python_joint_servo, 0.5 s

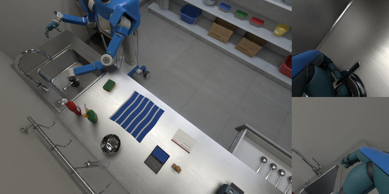R joints -6 24 32 118 93 -63 37, 484 -315 1012, 28 95 -10, 96 -29 -1, 96, tips 15 -12 123, 21 106 124, 4 106 125. L joints 53 20 -46 55 71 -59 -62, 662 36 739, 18 14 -97, -9 99 12, 9, tips 17 -27 106, 19 -59 107, 6 -44 75. Torso joints 575. Base. Camera 738 1041 1951, -32 -28 -90, -66 75 1
right.servo_j([-0.106, 0.427, 0.551, 2.057, 1.619, -1.102, 0.647])
right.gripper.move(0.096)
right.move_thumb(0.015, -0.012, 0.123)
right.move_index(0.021, 0.106, 0.124)
right.move_middle(0.004, 0.106, 0.125)
left.servo_j([0.920, 0.355, -0.803, 0.952, 1.240, -1.037, -1.078])
left.gripper.move(0.009)
left.move_thumb(0.017, -0.027, 0.106)
left.move_index(0.019, -0.059, 0.107)
left.move_middle(0.006, -0.044, 0.075)
torso.move(0.575)
base.move(0.000, 0.000, 0.000)

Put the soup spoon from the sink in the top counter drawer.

right.servo_j([-0.105, 0.428, 0.551, 2.057, 1.618, -1.102, 0.648])
left.servo_j([0.920, 0.353, -0.804, 0.946, 1.241, -1.037, -1.082])
left.gripper.move(0.006)
left.move_thumb(0.017, -0.026, 0.106)
left.move_index(0.020, -0.051, 0.108)
